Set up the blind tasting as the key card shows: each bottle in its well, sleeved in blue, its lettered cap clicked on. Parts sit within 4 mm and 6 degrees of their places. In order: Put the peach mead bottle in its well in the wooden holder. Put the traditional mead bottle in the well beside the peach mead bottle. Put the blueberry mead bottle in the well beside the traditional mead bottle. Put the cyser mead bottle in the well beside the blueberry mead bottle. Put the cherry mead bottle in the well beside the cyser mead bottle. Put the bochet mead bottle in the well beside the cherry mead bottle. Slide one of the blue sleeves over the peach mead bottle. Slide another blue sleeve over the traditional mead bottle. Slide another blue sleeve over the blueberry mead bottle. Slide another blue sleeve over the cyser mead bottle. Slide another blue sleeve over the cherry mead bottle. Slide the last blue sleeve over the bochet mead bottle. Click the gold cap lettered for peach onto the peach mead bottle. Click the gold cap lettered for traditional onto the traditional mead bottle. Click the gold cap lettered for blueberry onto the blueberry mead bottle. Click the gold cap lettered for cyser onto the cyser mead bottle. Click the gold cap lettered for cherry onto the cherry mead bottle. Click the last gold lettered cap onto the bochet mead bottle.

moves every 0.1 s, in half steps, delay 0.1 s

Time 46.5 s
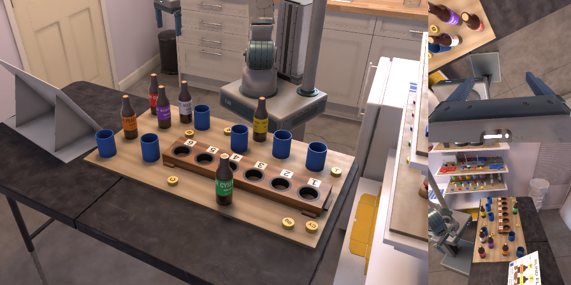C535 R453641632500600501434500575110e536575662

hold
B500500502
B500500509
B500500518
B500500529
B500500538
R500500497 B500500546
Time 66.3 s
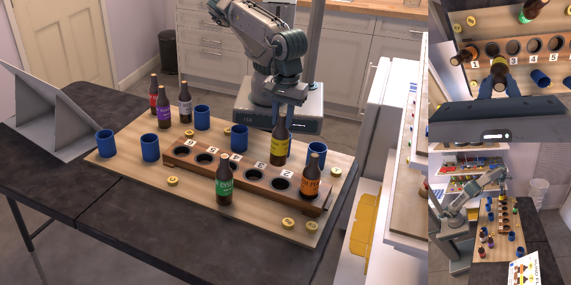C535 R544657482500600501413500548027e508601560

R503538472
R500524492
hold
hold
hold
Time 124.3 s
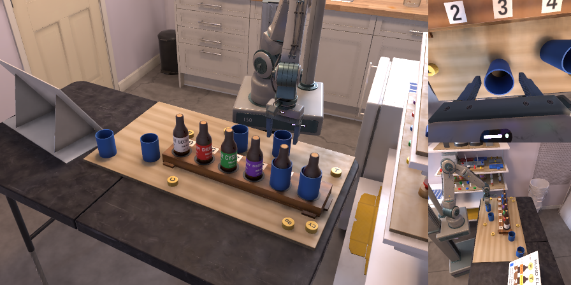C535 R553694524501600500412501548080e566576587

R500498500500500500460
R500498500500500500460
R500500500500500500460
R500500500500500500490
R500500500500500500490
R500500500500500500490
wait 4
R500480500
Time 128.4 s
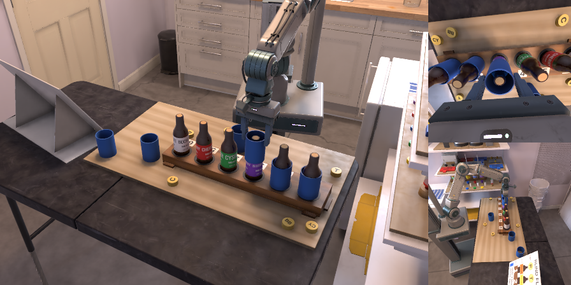C535 R526673487500600500412500548058e565588561

R499558501
R499542501
R499528501
R499514501
hold
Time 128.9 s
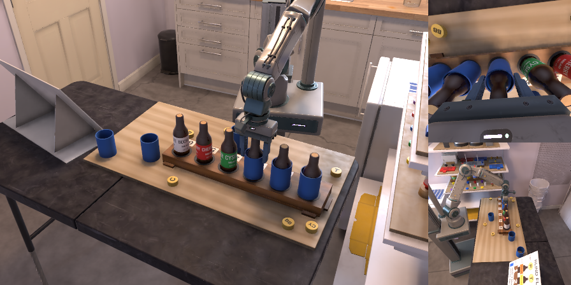C535 R526685487500600500412500548058e565591557

hold
R500500500500500500511
hold
hold
hold
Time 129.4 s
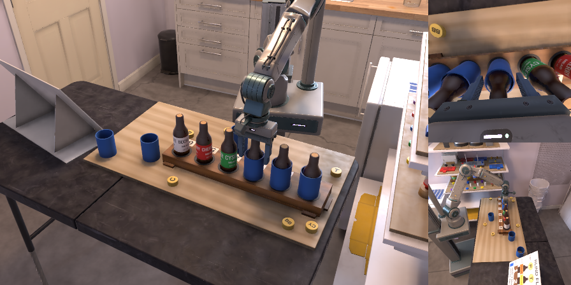C535 R526685487500600500412500548069e565591557

hold
R500498500
R500488500
R500470500
R501448504e504486518
R506430511
R513432524
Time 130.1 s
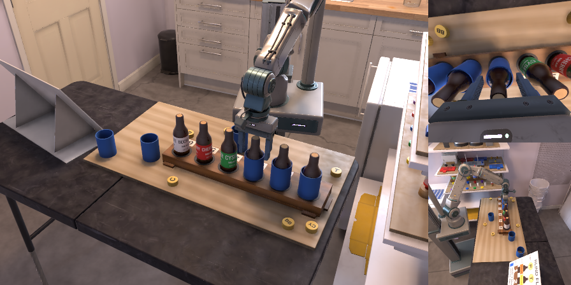C535 R527678487500600500412500548069e565588561

R518452541
R518482561501500499511
R514510579
R498528592
R484534598
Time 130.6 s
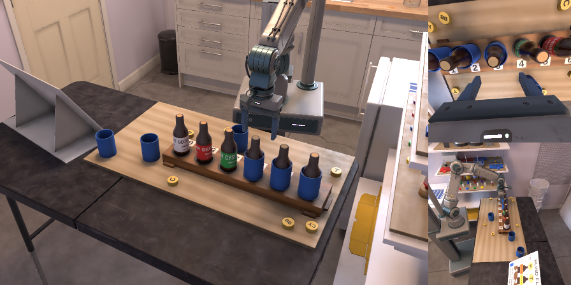C535 R530672502500600500412500548080e564579577

R472536596
R463536593
R460532588
R463528579
R470524564
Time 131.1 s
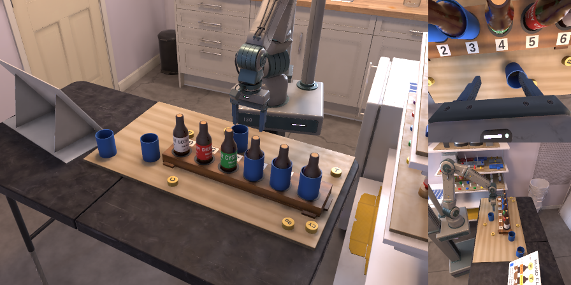C535 R522680525500600500412501548080e556573591

R477518545
R487512527
R493504513
hold
hold
